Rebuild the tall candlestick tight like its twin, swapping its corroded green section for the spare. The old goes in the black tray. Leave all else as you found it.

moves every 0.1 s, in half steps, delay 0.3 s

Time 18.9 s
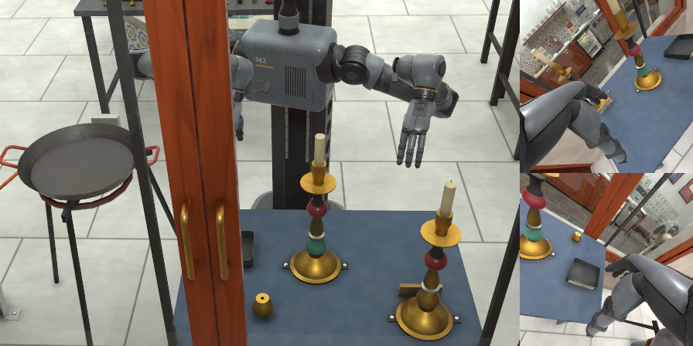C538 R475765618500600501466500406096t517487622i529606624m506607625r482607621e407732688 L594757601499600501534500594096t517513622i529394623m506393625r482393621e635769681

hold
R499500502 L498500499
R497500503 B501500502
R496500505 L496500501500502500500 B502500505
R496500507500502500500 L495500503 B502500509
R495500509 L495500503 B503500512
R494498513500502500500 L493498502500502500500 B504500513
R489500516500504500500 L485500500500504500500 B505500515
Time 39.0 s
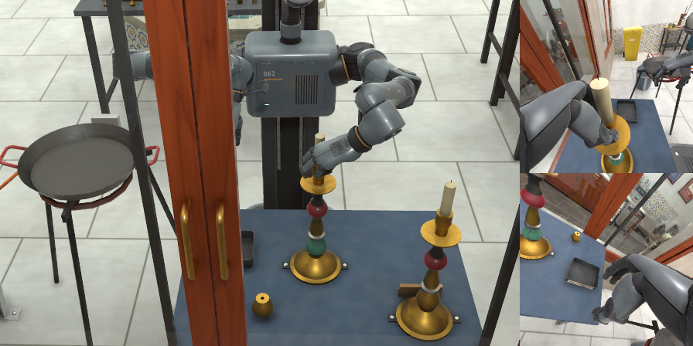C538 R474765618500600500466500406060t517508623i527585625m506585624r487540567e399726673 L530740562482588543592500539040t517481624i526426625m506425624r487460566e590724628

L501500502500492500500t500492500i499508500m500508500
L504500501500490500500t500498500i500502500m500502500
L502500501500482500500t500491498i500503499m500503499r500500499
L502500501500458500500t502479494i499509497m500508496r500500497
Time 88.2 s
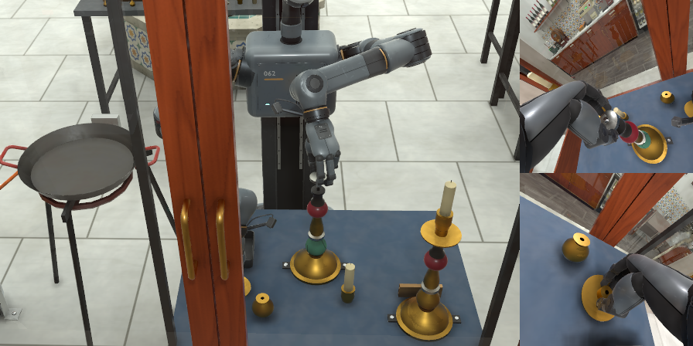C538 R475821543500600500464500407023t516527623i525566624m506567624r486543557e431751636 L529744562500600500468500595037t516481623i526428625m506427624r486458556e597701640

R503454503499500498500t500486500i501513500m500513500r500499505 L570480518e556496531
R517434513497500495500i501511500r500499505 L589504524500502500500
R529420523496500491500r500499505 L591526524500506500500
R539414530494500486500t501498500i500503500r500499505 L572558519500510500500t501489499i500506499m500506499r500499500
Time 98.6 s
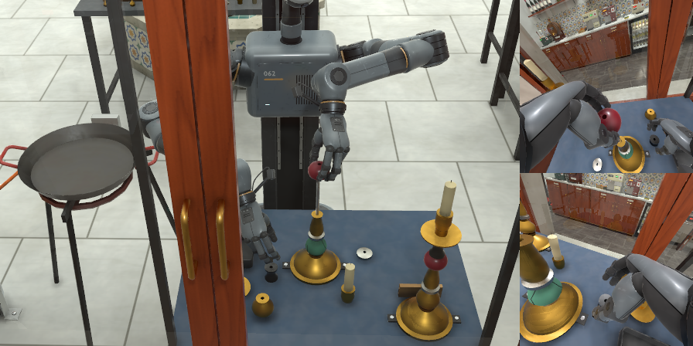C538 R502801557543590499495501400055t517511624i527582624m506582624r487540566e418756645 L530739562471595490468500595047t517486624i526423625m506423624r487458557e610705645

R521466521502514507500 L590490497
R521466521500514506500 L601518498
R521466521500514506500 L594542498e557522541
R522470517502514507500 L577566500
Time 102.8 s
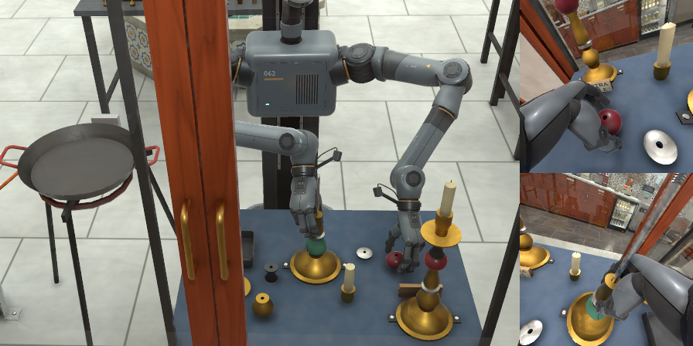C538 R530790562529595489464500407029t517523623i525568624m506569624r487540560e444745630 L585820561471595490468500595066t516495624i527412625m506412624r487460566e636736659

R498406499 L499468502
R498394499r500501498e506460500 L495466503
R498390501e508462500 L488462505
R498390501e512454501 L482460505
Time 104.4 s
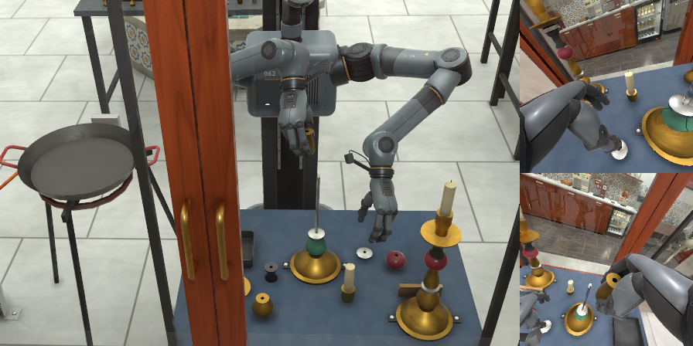C538 R523733575529595489465500406028t517524623i525568624m506570624r486543556e442720633 L563794565471595490468500595066t516495624i527412625m506412624r487460566e633726657

R486606525502482501500 L456484502
R487606523502482501500 L458488502
R487602523502482501500 L462492501e479492479
R487604523500482500500 L463498498
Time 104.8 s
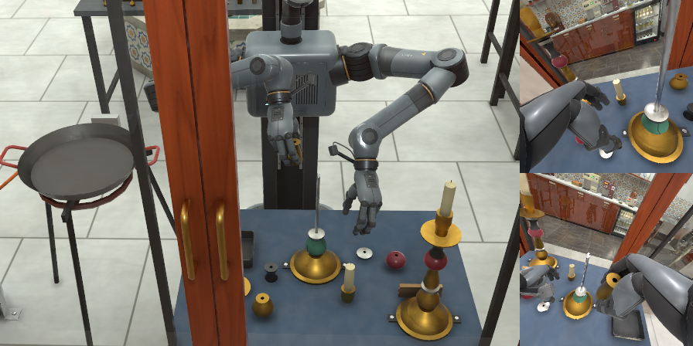C538 R517751586530595492474500403028t517524623i525568624m506570624r486543556e428730638 L553788567471595490468500595066t516495624i527412625m506412624r487460566e629724653

R488604521500482500500 L466502496
R488602519500482500500 L469506493
R488604521499482502500 L471510494
R488602521500484500500 L471512494
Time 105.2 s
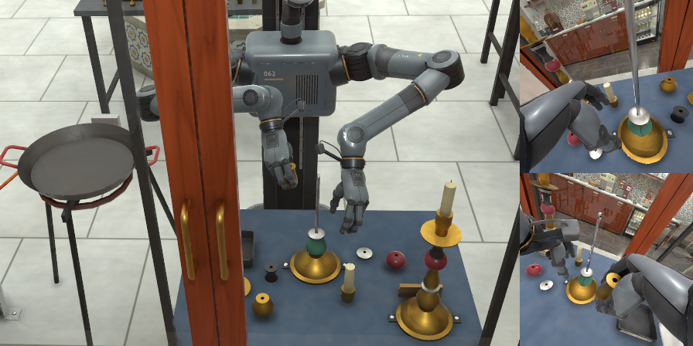C538 R515771590531595496486500401028t517524623i525568624m506570624r486543556e418741643 L545787567471595490468500595066t516495624i527412625m506412624r487460566e625723648

R488602519500486500500 L473512492
R492604514500488500500 L474514490
R493600508500492500500 L474514490
R496586505500496500500 L475514493
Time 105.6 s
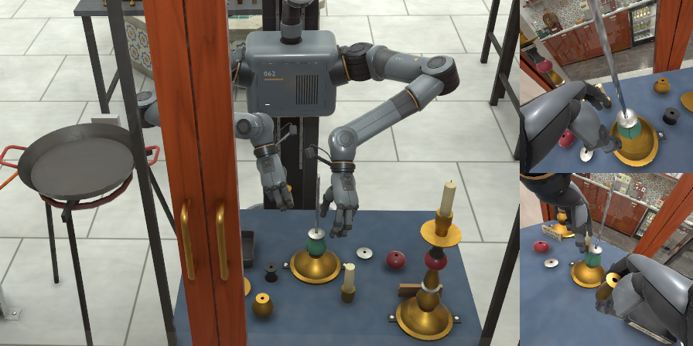C538 R512796596531595500501500400028t517524623i525568624m506570624r486543556e412749650 L538789565471595490468500595066t516495624i527412625m506412624r487460566e620724643

R499570504500498500500 L479512494
R499548502 L483510495
R500530500 L485508496e484500489
R500514500 L490504497
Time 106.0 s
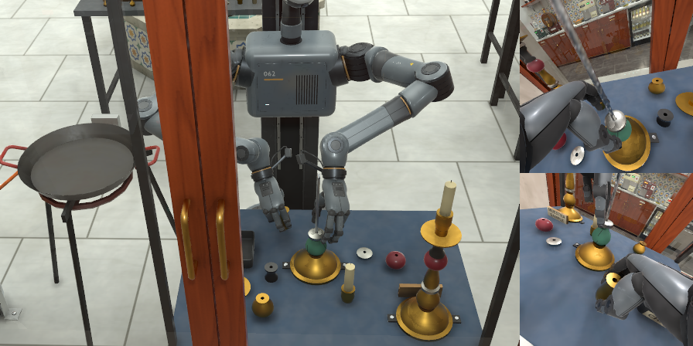C538 R511817598531595502506500400028t517524623i525568624m506570624r486543556e410758653 L532793563471595490468500595066t516495624i527412625m506412624r487460566e616727639

hold
hold
hold
hold
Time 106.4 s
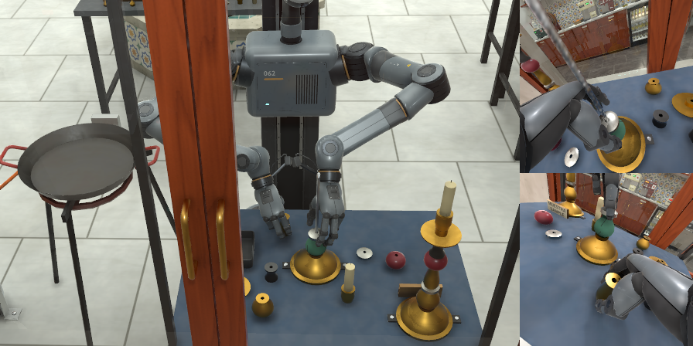C538 R511822598531595501507499400028t517524623i525568624m506570624r486543556e411761653 L530794562471595490468500595066t516495624i527412625m506412624r487460566e613727637

hold
Lt500495500i499506500m500506500
Lt500489500i499511500m500511500
Lt500489500i499512500m500512500
Lt500489500i499512500m500512500
Lt500490500i500505500m500505500
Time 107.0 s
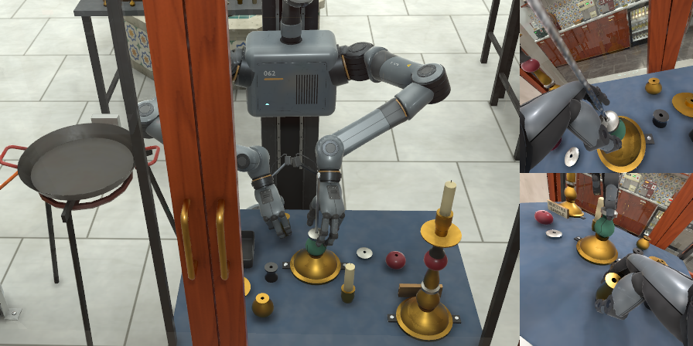C538 R511822598531595501507499400028t517524623i525568624m506570624r486543556e411761653 L530794562471595490468500595064t516494624i527413625m506413624r487460566e613727637

Lt500496500i500505500m500505500
Lt501499499i500502499m500502499
Lt501493498i500505499m500505498r500500498
Lt501486497i499507498m500507497r500500497
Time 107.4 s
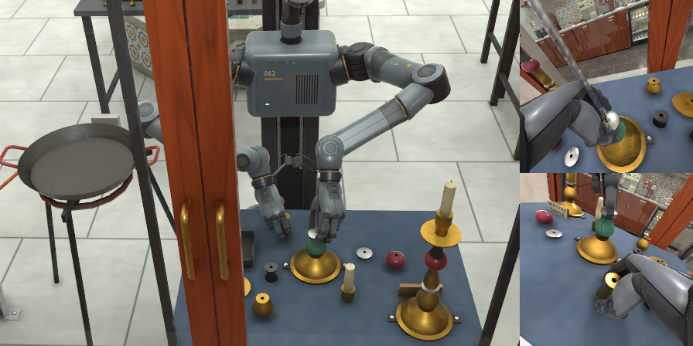C538 R511822598531595501507499400028t517524623i525568624m506570624r486543556e411761653 L530794562471595490468500595039t516482624i526427625m506426625r487460566e613727637

Lm500507498r500500497
Lt501485498i499508499m500508499r500500497
Lm500509498r500500497
Rt499513497m500493497 Lr500500497
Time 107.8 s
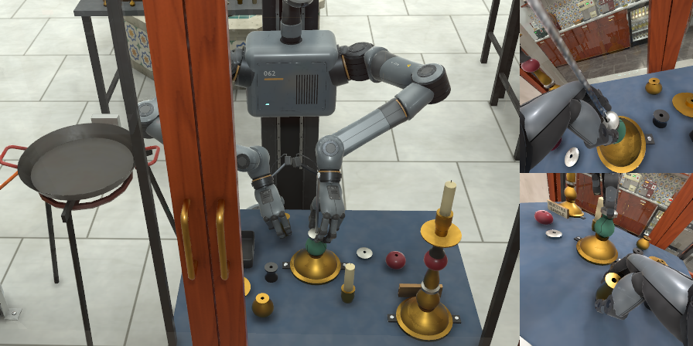C538 R511822598531595501507499400028t517524623i525568624m506570624r486543556e411761653 L530794562471595490468500595037t517481623i526428624m506427624r487460565e613727637

Lr500500497
hold
Rt500506499i500498499m500496499 L501492498t500486497i500505499r500499498
R498502499t501500500i500499500m500499500 L500474500
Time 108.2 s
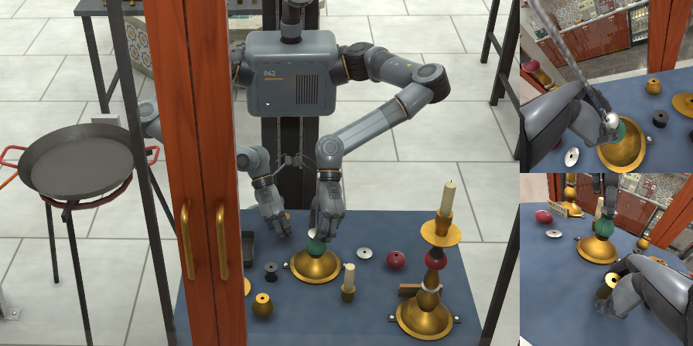C538 R511822598531595501507499400028t517524623i525568624m506570624r486543556e411761653 L530794562471595490468500595035t517480623i526431624m506427625r487460561e613727637

R498500499t501499500i500501500m500501500 L500444500t500484497i500505499m500512497r500499498
R499498502t500499500i500502500 L500414500
R499496502t500498500i500503500m500502500 L500398500e499450516
R500494500t500497500i500503500m500503500 L500390500r500498499
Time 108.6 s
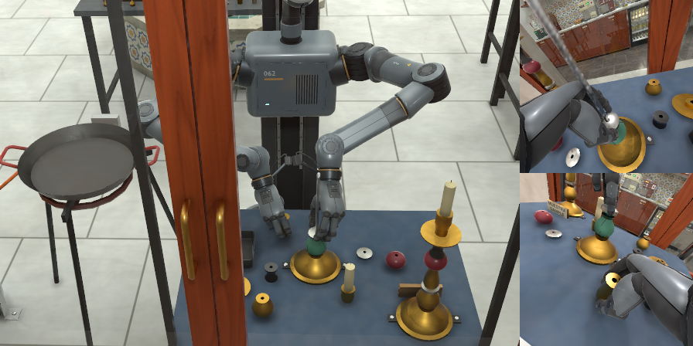C538 R511822598531595502507499400029t517524623i525568624m506570624r486543556e411761654 L530793562471595490468500595034t517480623i525432624m506427625r487459558e613726637

R498484499t500492500i501509500m500509500r500499504 L500388500
R496466501t500487500i501514500m500513500r500497506 L500388500t501486497i500503500r500499500
R494448500t500483501i502517501m500516501r500498507 L500390500i500502500e490458514
R490434499t500486500i501514500m500512500r500499505 L500390500t500487498m500511497e488458513
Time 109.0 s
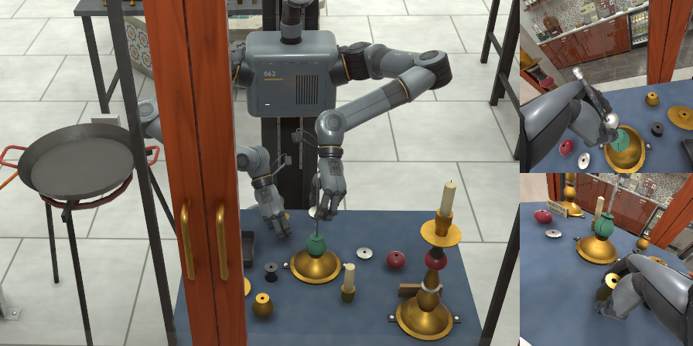C538 R511822598531595502506500400035t517521623i526571624m506573624r486543556e411761653 L530771562471595490468500595033t516480623i525433624m506427625r487458556e613717641

R491430489500504500500m500507500r500500504 L499400502m500510497e488466511
R496436472500514500500i500503500m500503500 L501418502t500488498i500501500m500509497e490474507
R502450449500522500500 L518438503t500489498i500501500e502482513
R511470432502530501500r500500501 L543458508t500503501i500496501m500498501r500503510e522490523
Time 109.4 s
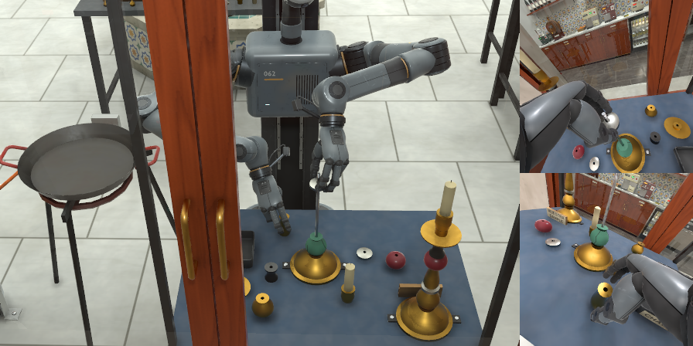C538 R509811597531595502506500400070t517504624i527590625m506590624r487540564e409755654 L530747562470595490468500595033t516480624i525433624m506427625r486457556e612709644

R516482423502534501500 L571476512m500495502e546502536
R518486424500534500500 L591492516i500497500e559510546
R511492453498522499500 L565502513e542510535
R504496485 Lr500500501
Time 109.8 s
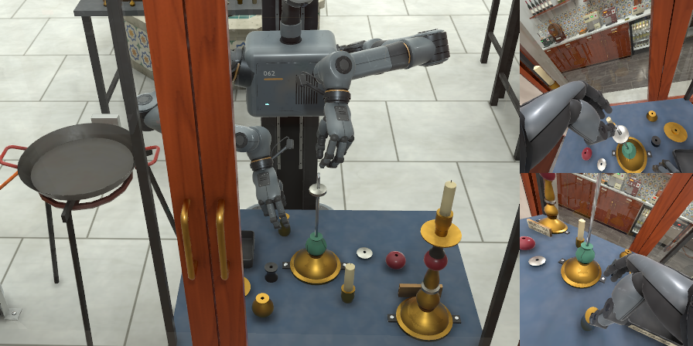C538 R509801587531595497491500400076t517500623i528593625m506593624r487540566e414752648 L534733563471595490468500595020t516471622i525433625m506435623r487458559e613705647

hold
hold
hold
L504500499
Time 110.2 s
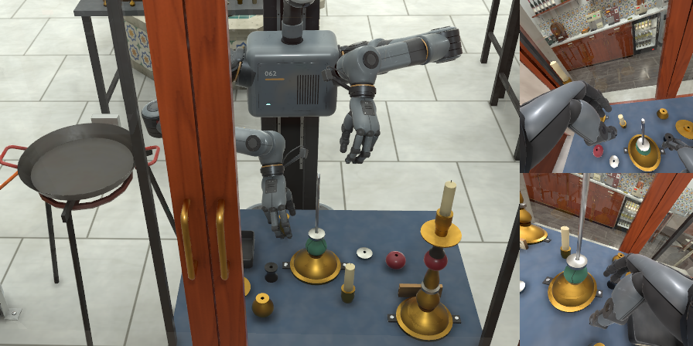C538 R512799577530595493475500403076t517500623i528593625m506593624r487540567e421753642 L547732565470595490468500595029t516476624i526430625m506431625r487460566e621706654

R498500501 L502506501t501504500i500497500m500496500
R481498507500504500500 L499524504t501509500i501491500m500490500
R467496513500506500500 L499546504t500514500i501486500m500486500
R461496518500508500500 L501570502t500513500i501488500m500488500
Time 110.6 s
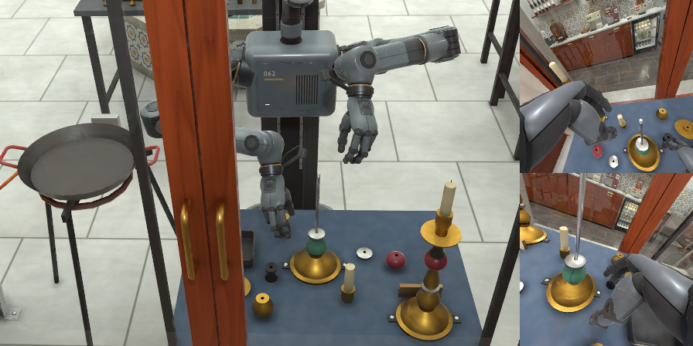C538 R512799577530595492475500403076t517500623i528593625m506593624r487540567e421753642 L546732565471595490468500595029t516476624i526430625m506431625r487460567e621706654

R459498519500510500500 L505588504
R460498517500508500500 L505596506i500497500m500497500e516526501
R462498516502508501500 L502600507e513526500
R464498515502508501500 L502600507e513530498
